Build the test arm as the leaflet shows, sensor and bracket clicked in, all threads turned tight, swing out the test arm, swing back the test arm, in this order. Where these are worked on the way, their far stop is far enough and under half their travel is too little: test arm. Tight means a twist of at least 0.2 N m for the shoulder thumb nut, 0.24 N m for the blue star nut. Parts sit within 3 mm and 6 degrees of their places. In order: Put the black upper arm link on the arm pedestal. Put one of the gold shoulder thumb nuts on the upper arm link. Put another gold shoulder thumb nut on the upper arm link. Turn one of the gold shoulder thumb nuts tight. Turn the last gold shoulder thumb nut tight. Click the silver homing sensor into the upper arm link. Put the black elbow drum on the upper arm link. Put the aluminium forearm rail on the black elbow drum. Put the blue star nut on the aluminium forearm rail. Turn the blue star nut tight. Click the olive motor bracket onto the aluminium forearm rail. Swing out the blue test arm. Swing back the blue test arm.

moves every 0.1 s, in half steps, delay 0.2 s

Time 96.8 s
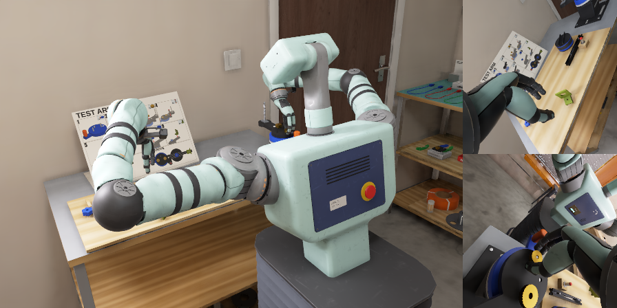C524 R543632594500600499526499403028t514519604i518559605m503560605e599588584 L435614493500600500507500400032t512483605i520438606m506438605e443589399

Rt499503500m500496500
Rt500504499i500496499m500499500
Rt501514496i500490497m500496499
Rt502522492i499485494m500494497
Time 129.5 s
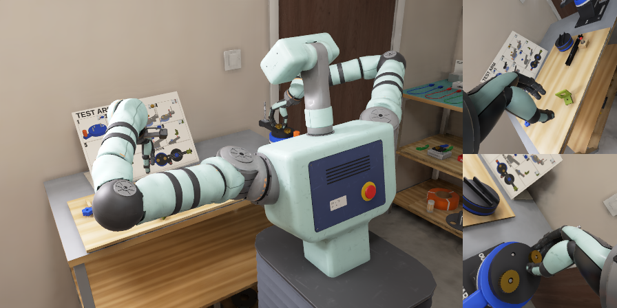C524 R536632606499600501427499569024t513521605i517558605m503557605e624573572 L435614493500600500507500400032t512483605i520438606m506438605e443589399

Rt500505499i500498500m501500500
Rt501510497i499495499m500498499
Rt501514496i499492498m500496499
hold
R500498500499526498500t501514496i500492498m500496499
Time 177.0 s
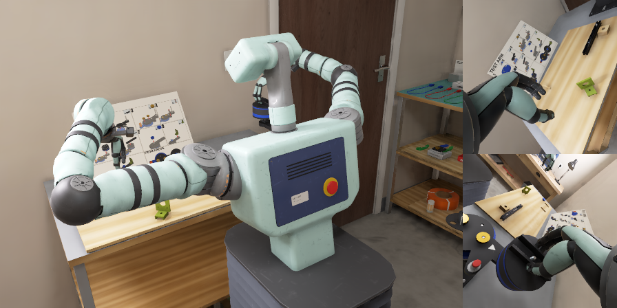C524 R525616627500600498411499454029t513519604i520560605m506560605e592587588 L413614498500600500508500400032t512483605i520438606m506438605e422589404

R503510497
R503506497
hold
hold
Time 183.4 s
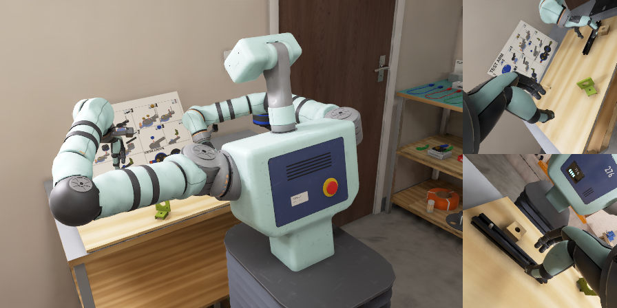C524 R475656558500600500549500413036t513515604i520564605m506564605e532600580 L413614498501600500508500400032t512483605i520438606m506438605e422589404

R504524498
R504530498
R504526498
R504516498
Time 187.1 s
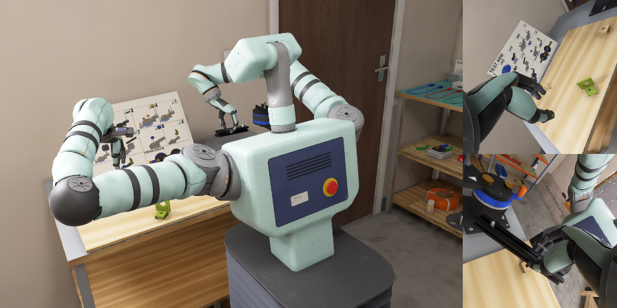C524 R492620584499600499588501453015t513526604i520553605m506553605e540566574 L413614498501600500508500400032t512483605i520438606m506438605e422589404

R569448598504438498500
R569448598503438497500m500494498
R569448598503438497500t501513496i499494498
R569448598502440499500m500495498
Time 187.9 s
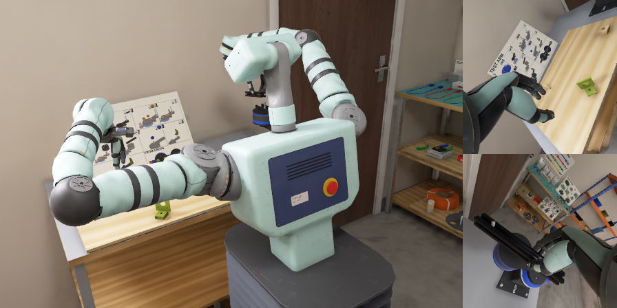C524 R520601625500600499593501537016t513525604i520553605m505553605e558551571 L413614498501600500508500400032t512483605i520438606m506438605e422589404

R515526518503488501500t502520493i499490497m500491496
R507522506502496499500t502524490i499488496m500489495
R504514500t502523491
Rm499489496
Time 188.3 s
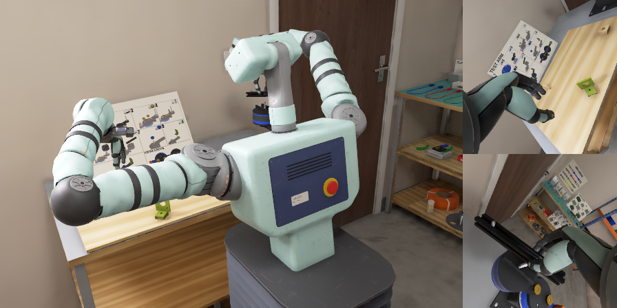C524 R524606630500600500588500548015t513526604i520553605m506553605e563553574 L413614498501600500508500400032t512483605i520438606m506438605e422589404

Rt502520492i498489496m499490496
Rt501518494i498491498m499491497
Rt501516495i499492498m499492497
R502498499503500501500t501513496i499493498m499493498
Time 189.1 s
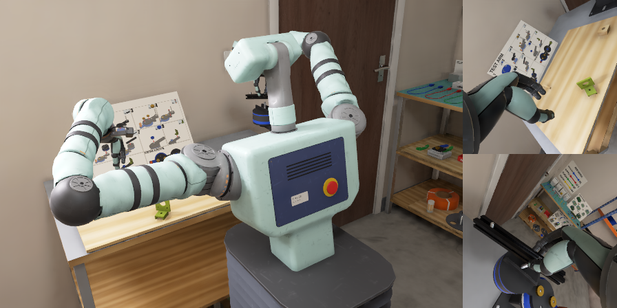C524 R523607630499600504588499548016t513525604i520553605m505553605e565554574 L413614498501600500508500400032t512483605i520438606m506438605e422589404

R506500495514502507500t501506498
R505500496513502505500t501505499i499498499m499498499
R503500497513502505500
R503502497511502504500t500508498i500497499m500495498
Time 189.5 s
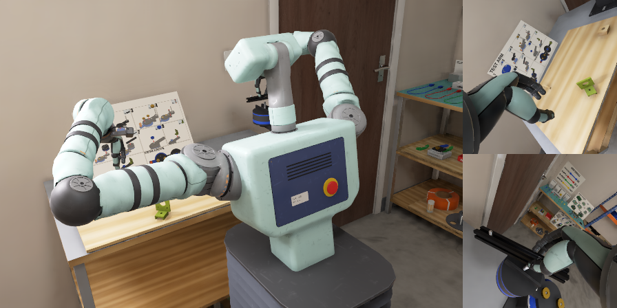C524 R524608630494598516589497546015t513526604i519551605m505554605e569553574 L413614498501600500508500400032t512483605i520438606m506438605e422589404

R504504498506502504500t500511497i500496499m500493497
R504504498503500501500
Rm500492497
Rm500493498
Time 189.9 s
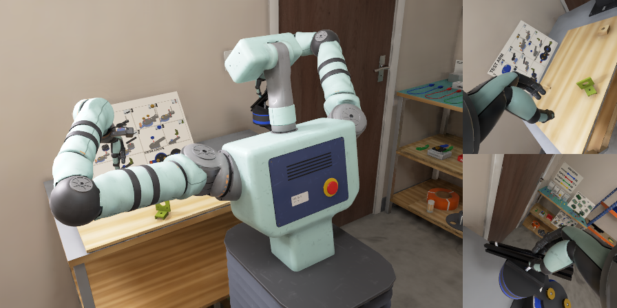C524 R524609629493598521589497545012t513527604i520549604m505554605e571553574 L413614498501600500508500400032t512483605i520438606m506438605e422589404

Rt501508498i500499500
Rt501506498i499500500m500494498
R501498502t500504499i500501500m500495498
R500498504499500498500t500502499i500502500
R499498507498498495500i500502501m500496499
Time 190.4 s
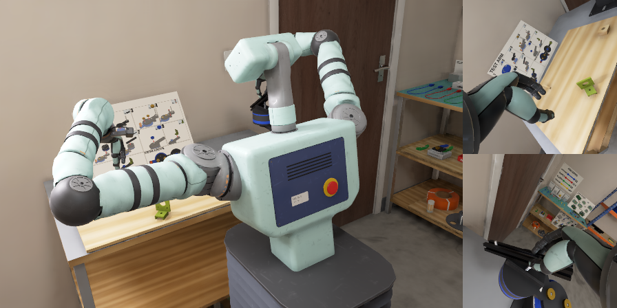C524 R524608629493598521589497545013t513527604i519549604m506555606e570553574 L413614498501600500508500400032t512483605i520438606m506438605e422589404

R494496511496496491500m499495498
R492494517495494489500t501508498i500498500m499494498
R489494520493492485500t501509498i500497499m499493498
R488496521493488484500
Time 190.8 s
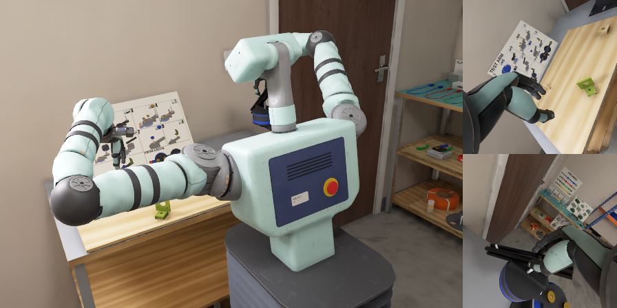C524 R523608632499598517588493548014t513526604i520551605m505554605e565554574 L413614498500600500508500400032t512483605i520438606m506438605e422589404

R489496520491486484500m500494498
R489494520491486484500t499504499i500501500m500495498
R489494520492486486500t499502499
R489494518492486488500t498501500i500502501m500496499
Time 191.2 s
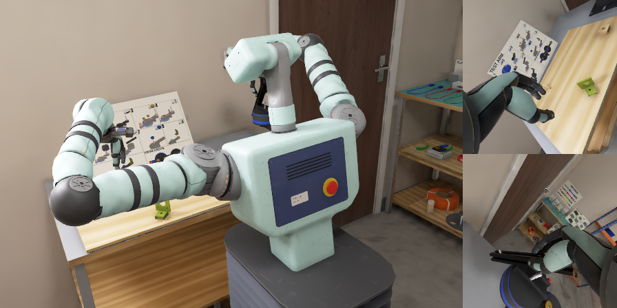C524 R520608637510599510581486557012t514527604i520548604m505554606e556556574 L413614498500600500508500400032t512483605i520438606m506438605e422589404

R486496517494490492500
R480498509496494495500t499503499m500496498
R472502495m500497498
R464504484500498500500t499503499i500501500m500498499
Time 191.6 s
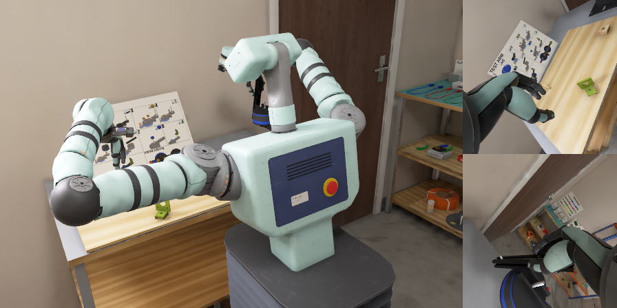C524 R516608640516599505576484564015t513525605i520551605m505553606e549560575 L413614498500600500508500400032t512483605i520438606m506438605e422589404

R457506473t499502499
R452508467t500504499m500497499
R451510465t500506499i500499500m500496499
R453512464t500509498i500497499m500494498
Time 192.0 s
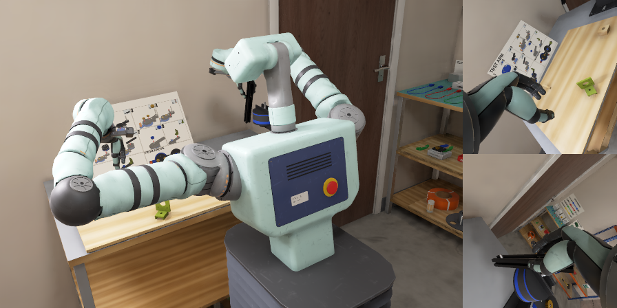C524 R504610635516598506575484564015t513525604i520551605m505554606e541562572 L413614498500600500508500400032t512483605i520438606m506438605e422589404

R454516462t500510498i500496499m500493497
R455520459t500507498i500498499m500494497
R458526456t500504499i500501500m500495498
R461530454t499502499
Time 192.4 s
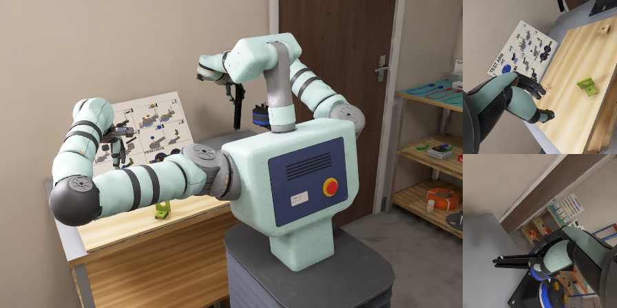C524 R493615626516598506575484564012t513527604i520548604m505554606e533565569 L413614498501600500508500400032t512483605i520438606m506438605e422589404

R461532452i500502501m500496499e474524490
R461532452t499502500
R461532454t499504499
R464532455t499503499
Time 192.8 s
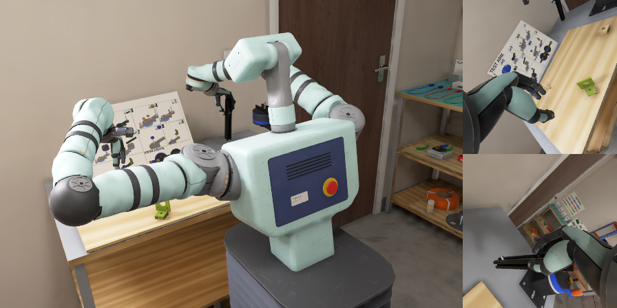C524 R485621617516598506575484564015t513525604i520550605m505554606e526569566 L413614498500600500508500400032t512483605i520438606m506438605e422589404

R467526458m500497499
R476518467t500502500i500501500
R486512480m500498499
R495506489
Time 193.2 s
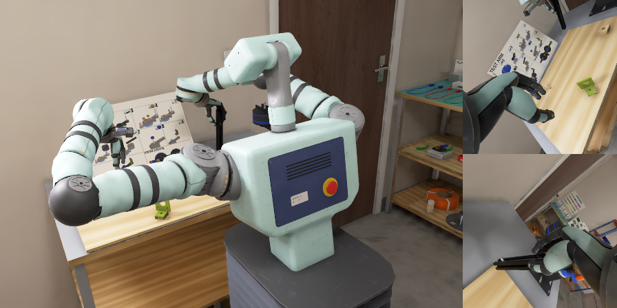C524 R476628608516598506575484564016t512524605i520551605m506553606e520573563 L413614498501600500508500400032t512483605i520438606m506438605e422589404

hold
Rt500502499
R504496498
hold
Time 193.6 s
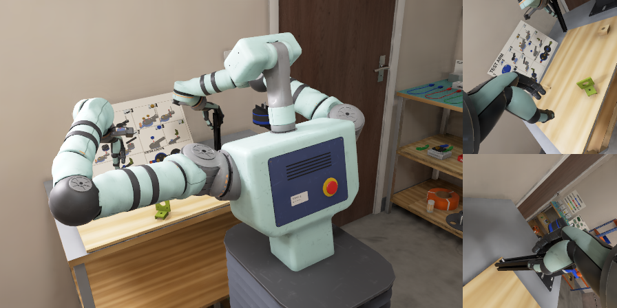C524 R476629608516599505575484564016t512524605i520551605m506554606e519574562 L413614498501600500508500400032t512483605i520438606m506438605e422589404

R504498498
R504502500499498503500t500506499i500498500m500496499
R506508499496498506500t501509498i500497499m500495498
R508514498495498509500
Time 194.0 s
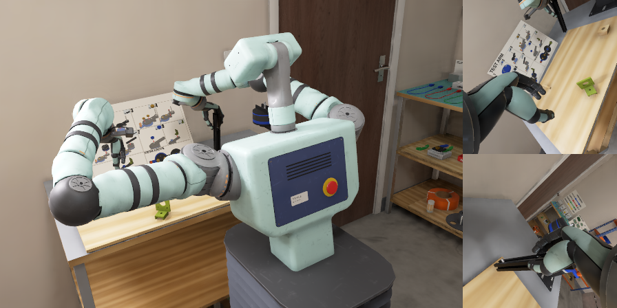C524 R475630608516599505575485565015t513525604i520551605m506553606e520574562 L413614498501600500508500400032t512483605i520438606m506438605e422589404

R511518495499498512500t500506499i500499500
R516516486501498513500t499503499i500501500m499496498
R520510476506500513500t499502500i500502501
R524506465512500512500m500497499
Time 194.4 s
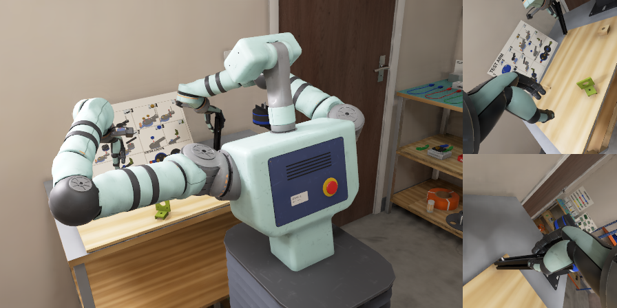C524 R477634606508600504575491566013t513526604i520549604m506554606e525572567 L413614498501600500508500400032t512483605i520438606m506438605e422589404

R526504460516500510500t499502499
R526504460516500510500i500501500
R526508460516502510500m500498499
R526510460516502510500t500502500
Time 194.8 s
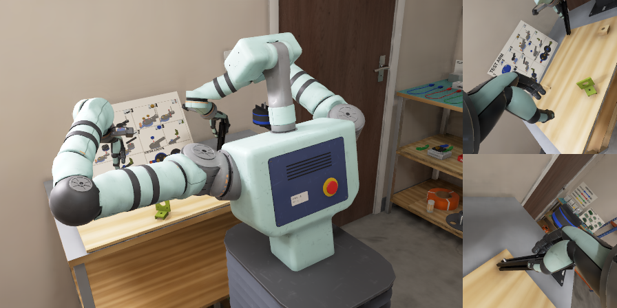C524 R482636598498598517575490565015t513524604i520551605m506553605e533567570 L413614498501600500508500400032t512483605i520438606m506438605e422589404

R526514462518500510500t500503500m499497499
R525516462518500511500t500507499i500498500m499496499
R525518462518502511500t500506499
R523522463518502511500t500504499i500499500e495512504
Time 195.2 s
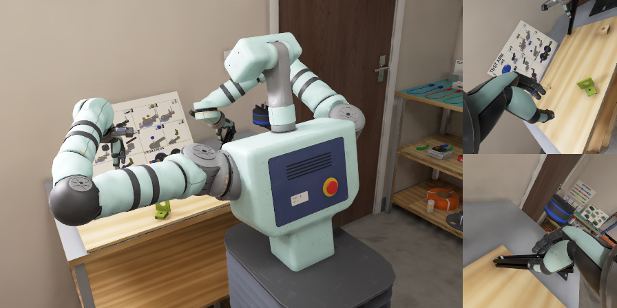C524 R486639590491595530576488564015t513525605i520551605m505553606e536565571 L413614498501600500508500400032t512483605i520438606m506438605e422589404

R522526466519500513500t500502499m500496499
R521530469522500514500i500501500m500497499
R518532472522502514500
R517534475521502512500t500502500
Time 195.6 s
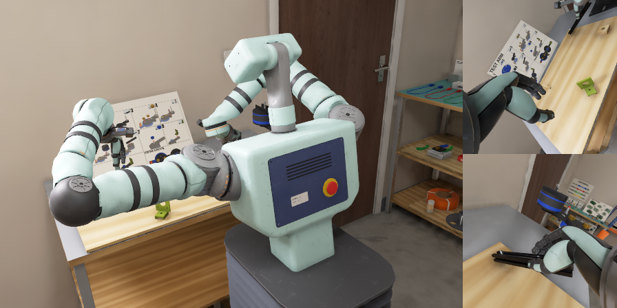C524 R490646583480586546578485561015t513525604i520550605m505553606e534567571 L413614498501600500508500400032t512483605i520438606m506438605e422589405

R515536475521502512500i500501500
R516538477522500514500
R514540483522500514500
R511538486521500512500m500498499
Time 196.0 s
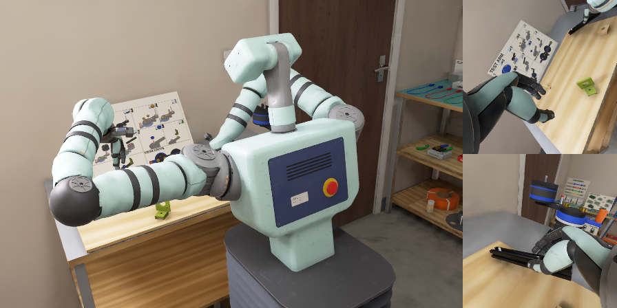C524 R493654579473577558580484558016t513524605i520551605m505553606e526574569 L413614498501600500508500400032t512483605i520438606m506438605e422589405

R509532487518500510500
R508526490515500509500e466526474
R506518493510500507500e474518477
R505510496506500504500
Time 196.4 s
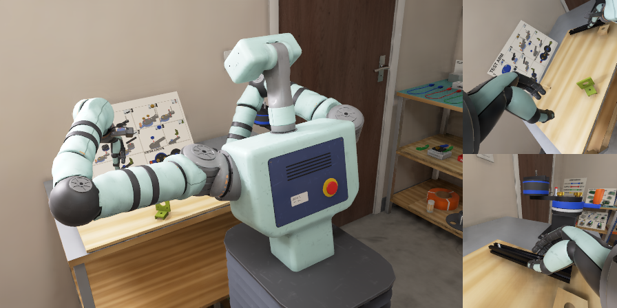C524 R494661576467565569581482556016t513524605i520551605m505553606e518581564 L413614498501600500508500400032t512483605i520438606m506438605e422589405

R504504498503502503500
hold
Rt499502499
hold
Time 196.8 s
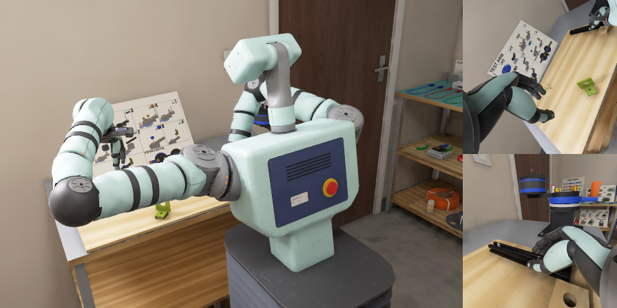C524 R494663576466562571582482555017t513523605i520552605m505554606e516583562 L413614498501600500508500400032t512483605i520438606m506438605e422589405

hold
Rt500501500m500499500
Rt500500501m500500501
Rt500499500i500501500m500501500
Rt500498500i500502500m500502500
Ri500503500m500503499
Rt500497500i500504500m500503500
Rt500493500i500509500m500508500
Ri500509500m500508500
hold
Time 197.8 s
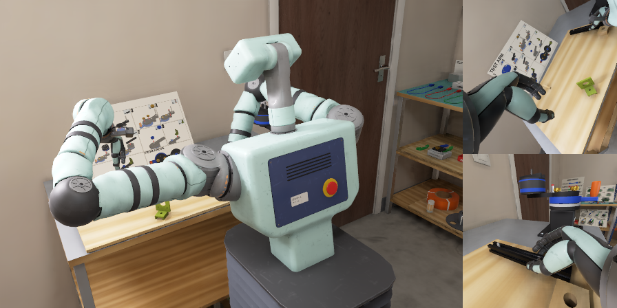C524 R494663576466562571582482555023t513521605i520555605m505557605e516583562 L413614498501600500508500400032t512483605i520438606m506438605e422589405

hold
hold
hold
hold
hold
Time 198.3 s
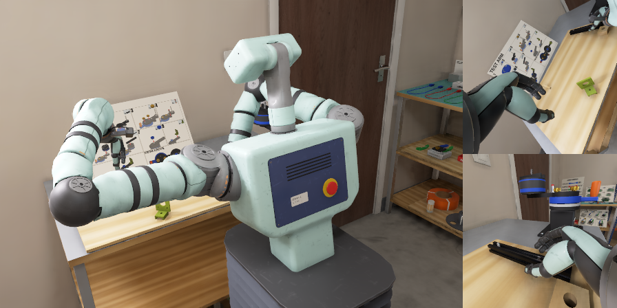C524 R494663576466562571582482555036t513515605i520563605m505564605e516583562 L413614498501600500508500400032t512483605i520438606m506438605e422589405

R502494499
R502492499
R503486501497500499500
R503476501493500494500
R499470503482502489500
R497470508465504481500
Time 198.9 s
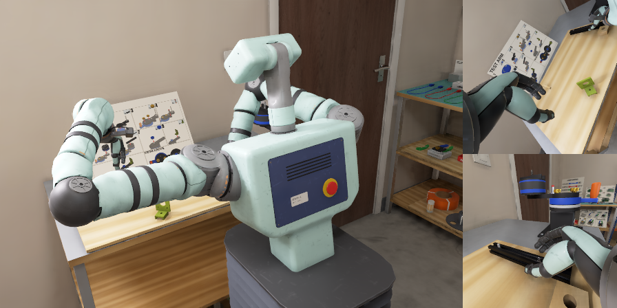C524 R494661576467564570582482555036t513515605i520563605m505564605e518580563 L413614498501600500508500400032t512483605i520438606m506438605e422589405

R495476513448508473500
R493484519434512471500
R491490519430514472500
R492492517434514480500e536516536
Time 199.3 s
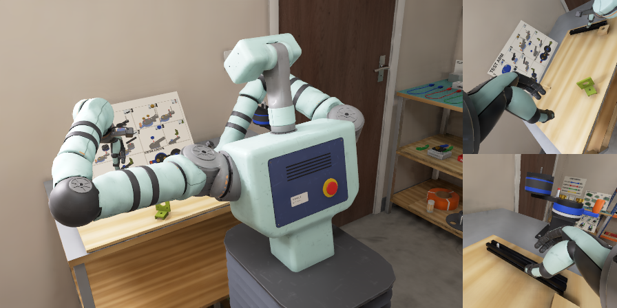C524 R493657578483586547582486556036t513515605i520563605m505564605e529574571 L413614498501600500508500400032t512483605i520438606m506438605e422589405

R495494513448514487500
R500496509465510492500
R502496504480504496500
hold
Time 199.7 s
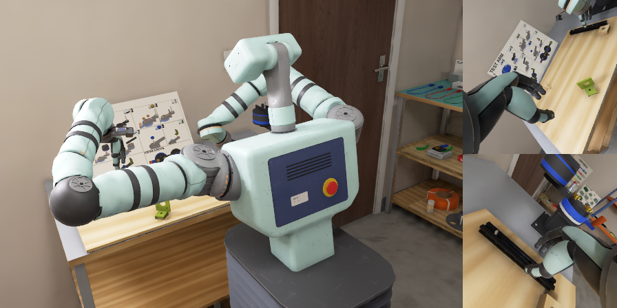C524 R492656580499600506587498550036t513515605i520563605m505564605e535576576 L413614498501600500508500400032t512483605i520438606m506438605e422589404

hold
R502504499500502500500
R502514499
R502524499500502500500
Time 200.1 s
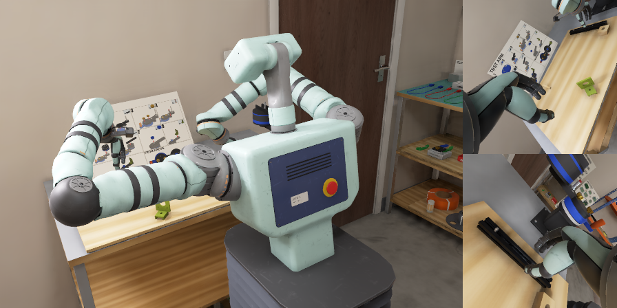C524 R492656580500600500587500549036t513515605i520563605m505564605e535577577 L413614498501600500508500400032t512483605i520438606m506438605e422589404

R504530498
R504524498
R504514498
hold
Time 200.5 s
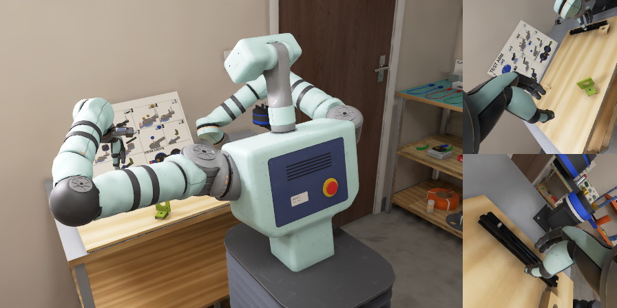C524 R492662580500600500588500548036t513515605i520563605m505564605e533581578 L413614498501600500508500400032t512483605i520438606m506438605e422589405

hold
hold
R503498501t500508499i500495500m500494500
Ri500490500m500489500
Rm500495500
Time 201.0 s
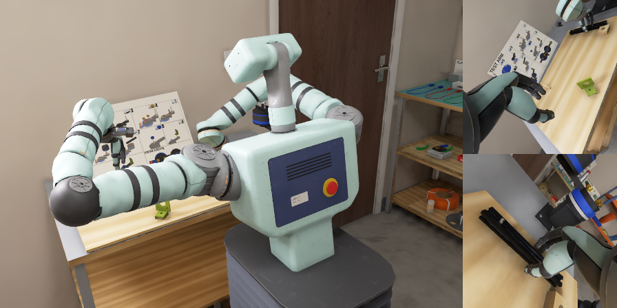C524 R492663580500600500588500548036t513515605i520563605m505564605e533582578 L413614498501600500508500400032t512483605i520438606m506438605e422589404

Rt500504500i500495500m500494500
Ri500498500
Rt500503500
Rt501513496i499493498m500494497
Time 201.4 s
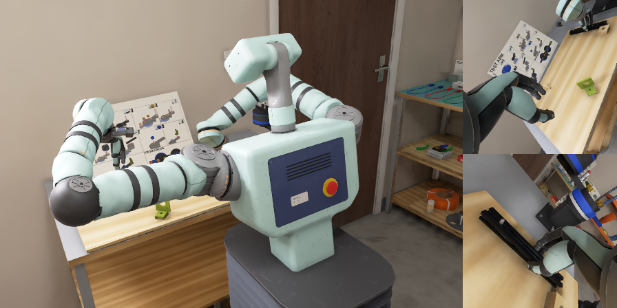C524 R492664580500600500588500548019t513523604i520554605m505555606e533582578 L413614498501600500508500400032t512483605i520438606m506438605e422589404

Rt502526489i498486495m500488493
Rt503529487i498485494m499486493
Rt502525489i498486495m499488494
Rt502524490m499487495
Rt502521492i498487496m500488496
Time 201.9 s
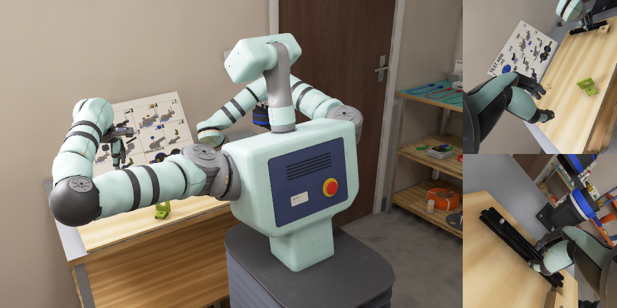C524 R492664580500600500588500548014t513526604i520553605m505553605e533582578 L413614498501600500508500400032t512483605i520438606m506438605e422589404

Rt502518493i499489496m500490496
Rt501514495i499491497m500492496
Rt501510497i499494498m500495497
Rt500508498i499495499m500496499
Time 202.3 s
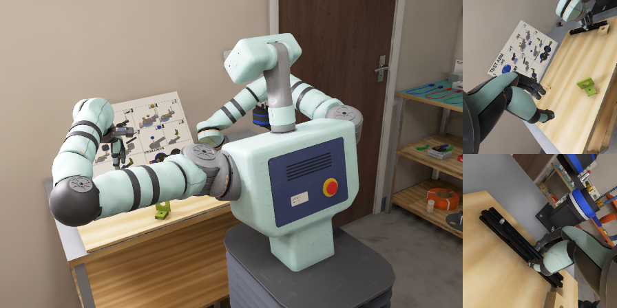C524 R492664580500600500588500548015t513525604i520552605m505553605e533582578 L413614498501600500508500400032t512483605i520438606m506438605e422589404

R502494499t500508498i499496499m500497499
R502488499t501510498i499495499m499496499
R504476498t501510497m499495498
R504462498t501511497i499494498
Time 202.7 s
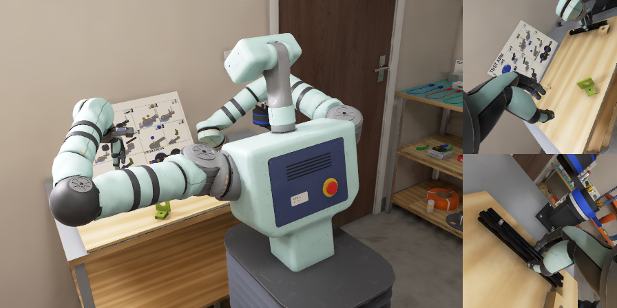C524 R492663580500600500588500548016t513524604i520553605m506553605e533582578 L413614498501600500508500400032t512483605i520438606m506438605e422589404

R504444500t501510497
R503426503
R509418509500502500500t501511497
R517416523t501513496i500493498m500494498
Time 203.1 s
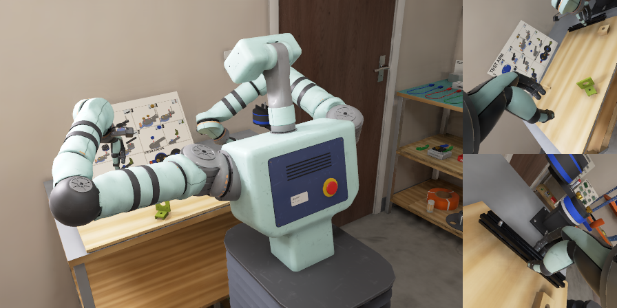C524 R492651580500600500588500548016t513525604i519553605m505553605e536573576 L413614498501600500508500400032t512483605i520438606m506438605e422589404

R528418542
R539424561i499493498
R547428573
R550432581
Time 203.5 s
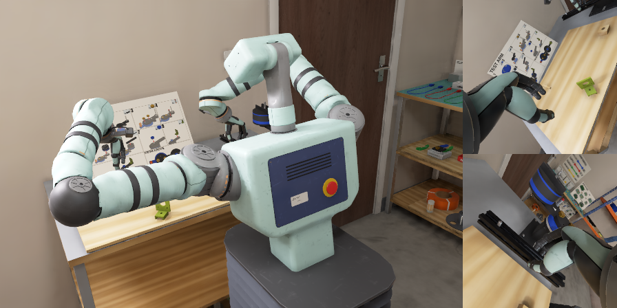C524 R499632591500600500588500547016t513525604i520553605m505553605e545562574 L413614498501600500508500400032t512483605i520438606m506438605e422589405

R552432584
R552432584502502499500t501511497i499494498m500495498
R553430583
R553432583
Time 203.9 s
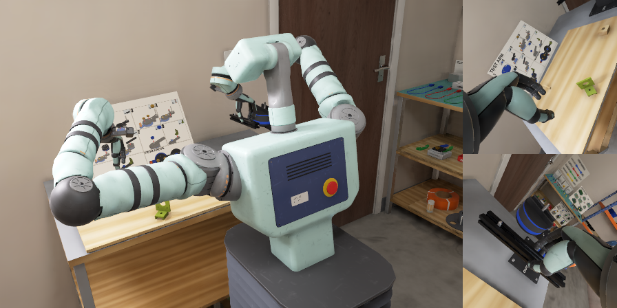C524 R510618610500600499588501547016t513525604i520553605m505553605e555555573 L413614498501600500508500400032t512483605i520438606m506438605e422589404

R550438581
R546448576
R540464563
R529484544502502499500
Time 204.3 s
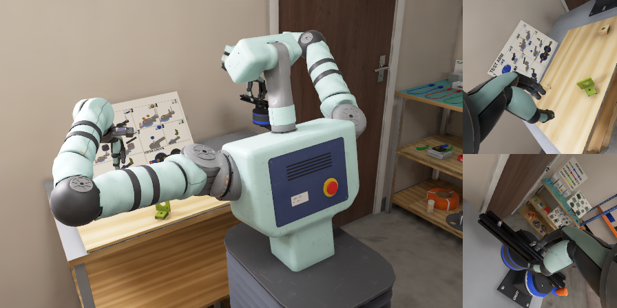C524 R519607625500600499589501546016t513525604i520553605m505553605e560553572 L413614498501600500508500400032t512483605i520438606m506438605e422589404

R519500527
R509510511
R503510503
hold
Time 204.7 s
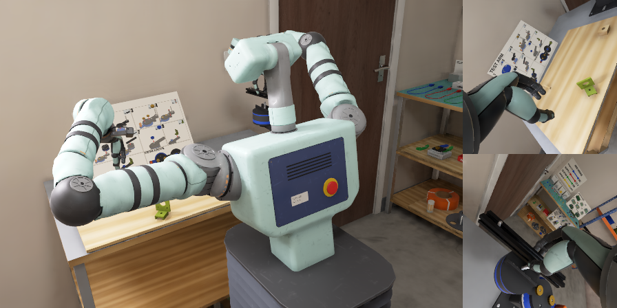C524 R523606632500600499589500546016t513525604i520553605m505553605e560554574 L413614498501600500508500400032t512483605i520438606m506438605e422589404

hold
hold
R503498497505498502500
R503500497508500503500
R505502498509500505500
